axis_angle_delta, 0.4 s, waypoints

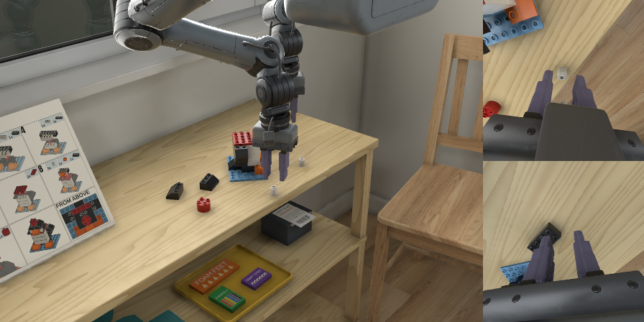R 340 -180 82, 0 0 -100, -71 -71 0, 30. L 184 42 56, 0 0 -100, -93 -38 0, 30. Base. Camera -604 938 719, 63 -62 -47, -72 -70 -3

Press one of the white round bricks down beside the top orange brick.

right position: -0.1 0.0 0.0
left position: 0.0 0.0 -2.2; rotation: -0.25 0.17 -0.95 0.1
base: -0.1 0.0 0.0
